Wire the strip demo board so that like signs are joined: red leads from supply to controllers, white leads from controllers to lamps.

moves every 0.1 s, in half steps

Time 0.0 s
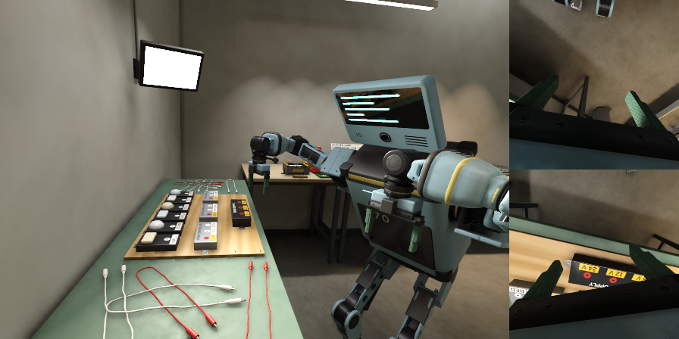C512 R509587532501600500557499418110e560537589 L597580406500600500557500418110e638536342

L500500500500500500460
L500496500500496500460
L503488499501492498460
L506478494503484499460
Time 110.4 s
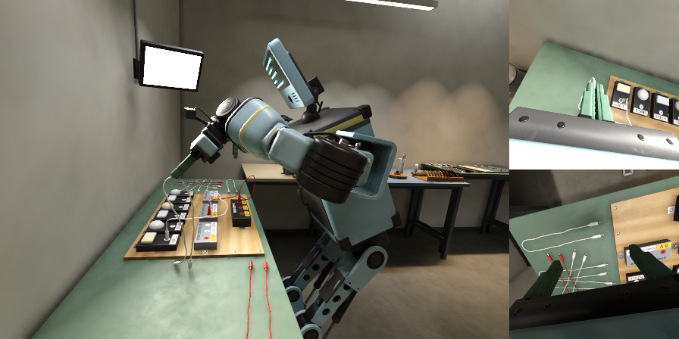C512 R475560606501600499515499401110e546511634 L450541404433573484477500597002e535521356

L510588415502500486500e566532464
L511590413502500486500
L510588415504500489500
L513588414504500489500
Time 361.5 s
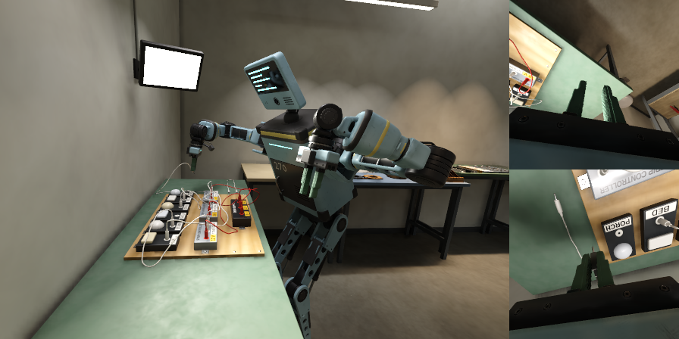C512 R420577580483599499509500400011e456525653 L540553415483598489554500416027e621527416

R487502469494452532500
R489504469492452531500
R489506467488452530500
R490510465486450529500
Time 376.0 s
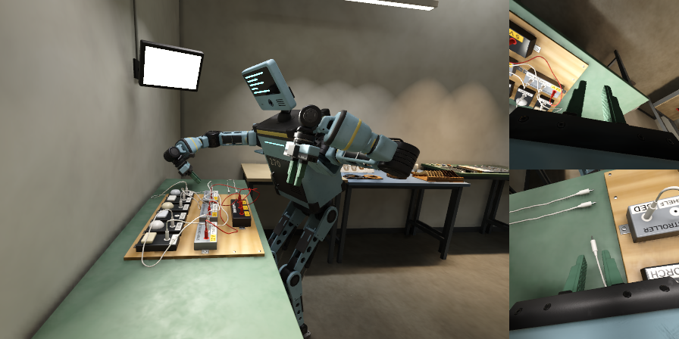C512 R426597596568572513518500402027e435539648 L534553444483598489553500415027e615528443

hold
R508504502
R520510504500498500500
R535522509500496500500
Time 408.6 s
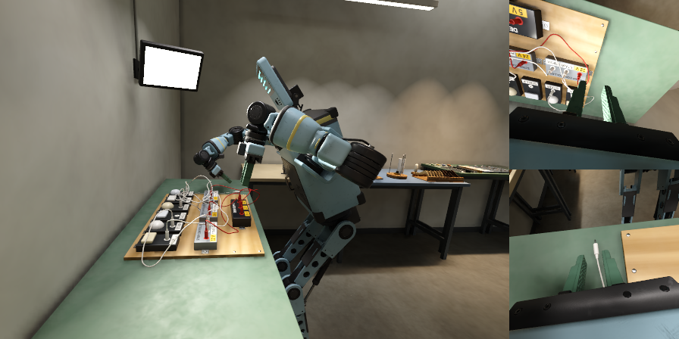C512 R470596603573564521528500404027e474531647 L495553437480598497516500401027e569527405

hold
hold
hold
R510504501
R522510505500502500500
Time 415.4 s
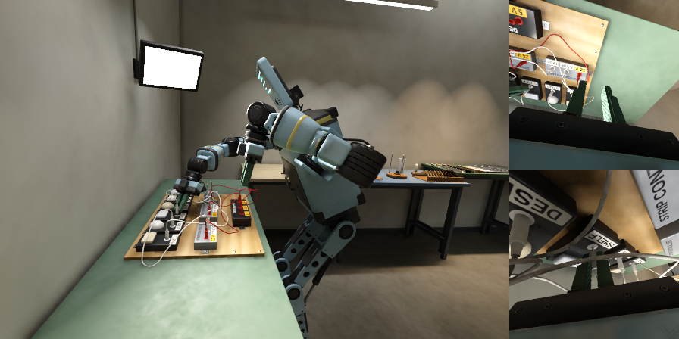C512 R426600491476576440593500462010e470544593 L495553437480598497516500401027e569527405

hold
hold
hold
R500512500
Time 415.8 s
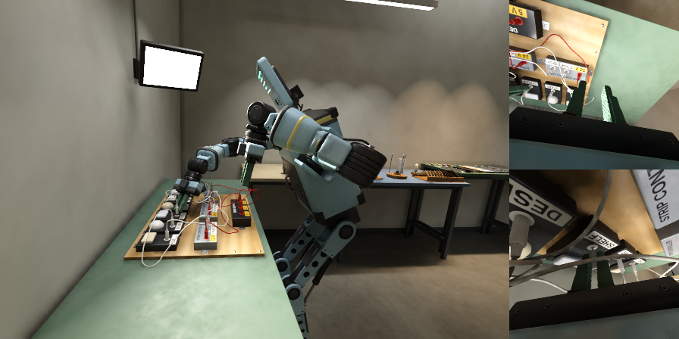C512 R426600491476576440593500462010e470544593 L495553437480598497516500401027e569527405

R500518500
R500522500
R500522500
R500528500
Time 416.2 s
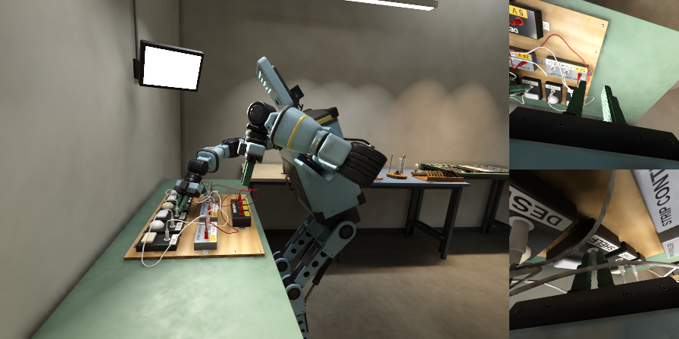C512 R426601491475575439593500462010e470545593 L495553437480598497516500401027e569527405

R500532500
hold
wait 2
R500516500
R500510500
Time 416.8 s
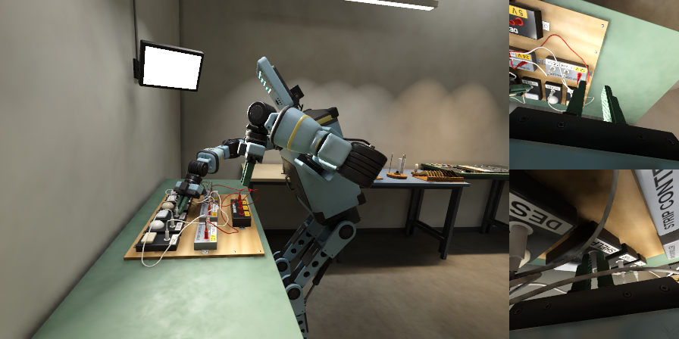C512 R426603490475575439593500462010e470546593 L495553437480598497516500401027e569527405

R500504500
R500498500
hold
hold
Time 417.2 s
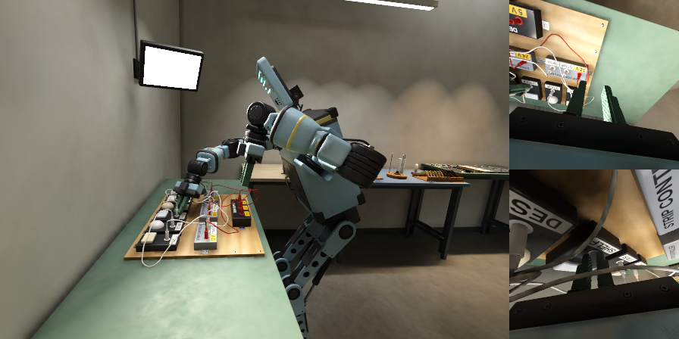C512 R426602490476576440593500462010e470546593 L495553437480598497516500401027e569527405

hold
hold
R499498502500500500517
hold
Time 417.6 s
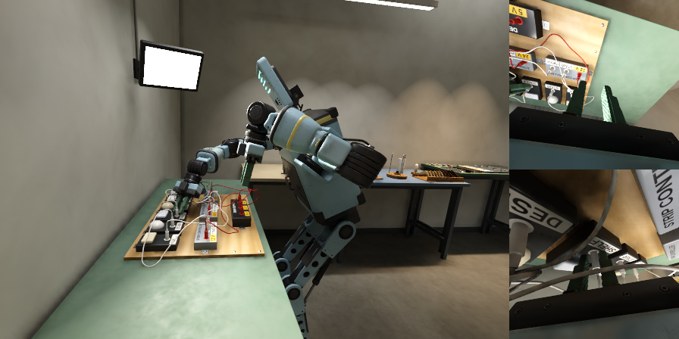C512 R426602491476576440593500462026e470545593 L495553437480598497516500401027e569527405

hold
hold
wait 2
R504490506
R506478513
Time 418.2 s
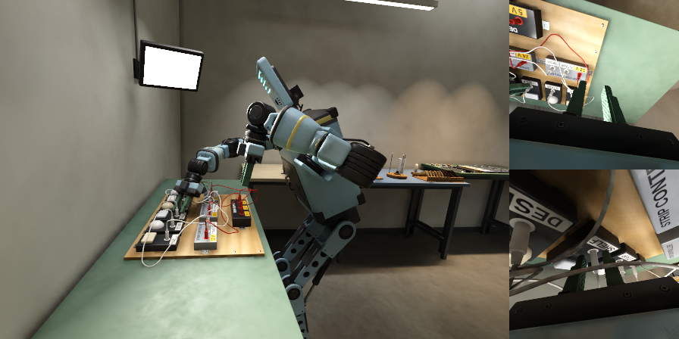C512 R427601491476576440593500462027e470545594 L495553437480598497516500401027e569527405

R510458528e487464540
R515438545
R520418567
R526410588
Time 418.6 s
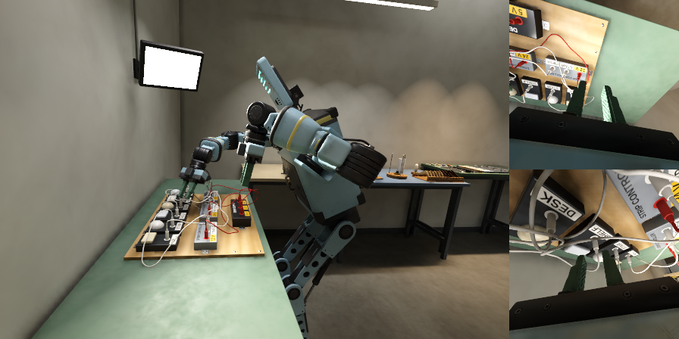C512 R430587503475576440593500462027e467536606 L495553437480598497516500401027e569527405

R530410604e500438618
R530416610e510442614
R529426614503498499500e520452614
R529432619
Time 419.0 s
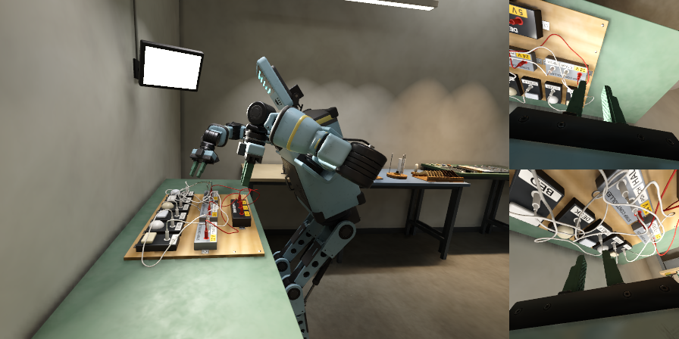C512 R437569527476577441593500462027e469524631 L495553437480598497516500401027e569527405

R530436623503500499500
R529442625503500499500
R528446629504498499500e560476609
R528448629
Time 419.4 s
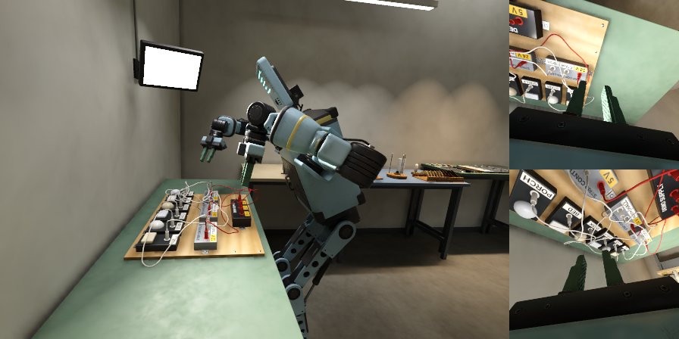C512 R443557554476578442593501462027e479519656 L495553437480598497516500401027e569527405

R528448629503500497500
R528452631503500497500
R527454632
R527454632504498499500e591506575
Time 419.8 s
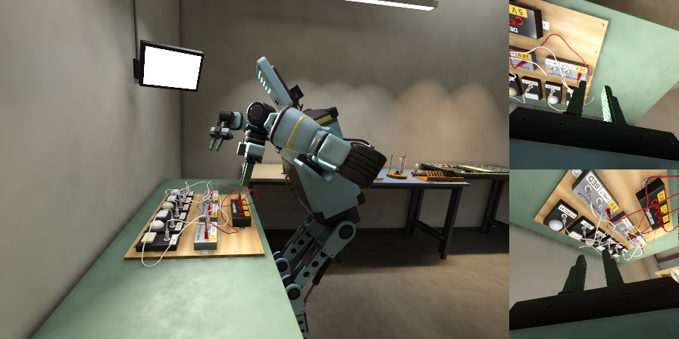C512 R449547581476579443593500462027e497519676 L495553437480598497516500401027e569527405

R528456631505500497500e591504565
R529456633505500497500
R528458635
R526462634503498497500
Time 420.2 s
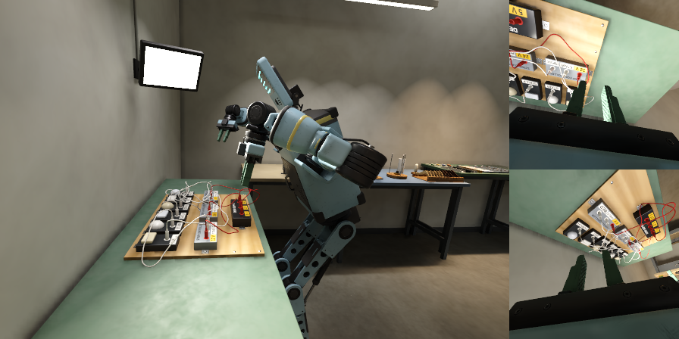C512 R455537609477580445593500462027e516522689 L495553437480598497516500401027e569527405

R524468627505500497500
R522476616
R518492594503500499500
R513508571503498497500
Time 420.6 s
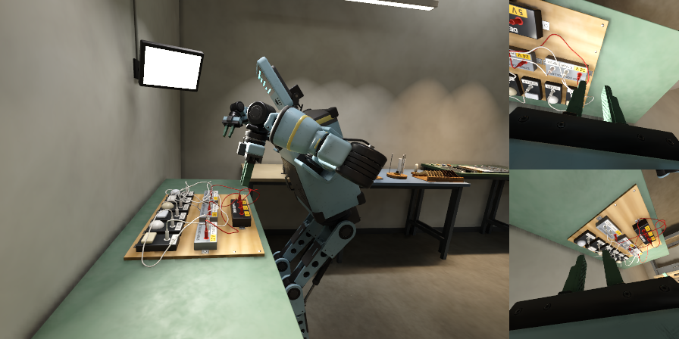C512 R459534632478582447593500462027e529526694 L495553437480598497516500401027e569527405

R504518539
R500520513503500499500
R497514501
hold
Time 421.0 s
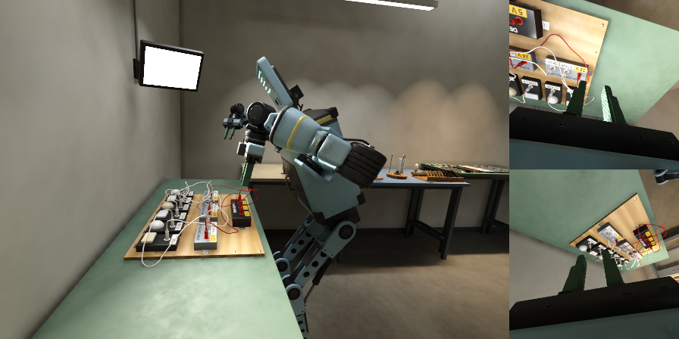C512 R459537635479583448593500463027e532527695 L495553437480598497516500401027e569527405

R500500500
hold
hold
hold
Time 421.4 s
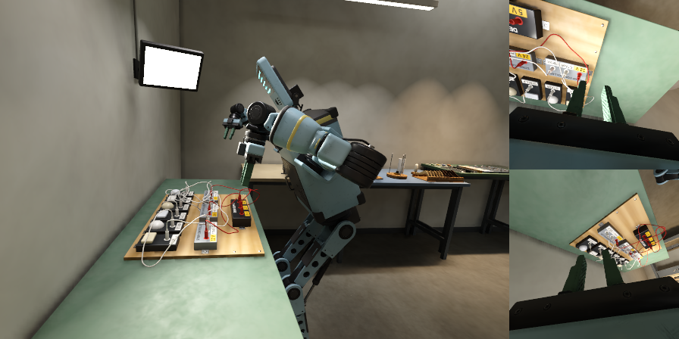C512 R459537635479583448593500463027e532527695 L495553437480598497516500401027e569527405

hold
hold
hold
hold
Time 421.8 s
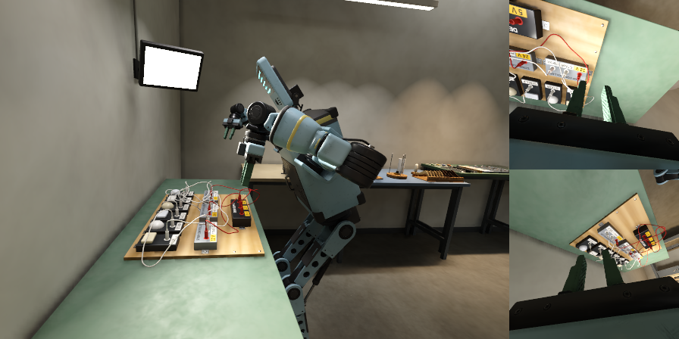C512 R459537635479583448593500463027e532527695 L495553437480598497516500401027e569527405

done
